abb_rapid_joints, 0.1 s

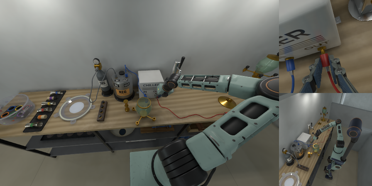R joints 74 65 76 124 -89 45 55, 512 -71 76, 38 13 -92, -2 -99 -15, 19. Torso joints 399. Base. Head -5 47. Camera -2 128 685, 68 -6 -73, -9 -100 0
MoveAbsJ [74.1,64.9,76.3,124.3,-89.1,44.5,55.1], vmax, fine, tool0;
g_MoveTo 19.5;
Set_torso [399.5];
Set_base [0.0,0.0,0.0];
Set_head [-4.9,47.0];

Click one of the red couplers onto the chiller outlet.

MoveAbsJ [73.1,65.1,76.0,123.0,-88.9,44.6,54.8], vmax, fine, tool0;
g_MoveTo 0.0;
Set_base [0.2,0.0,0.0];
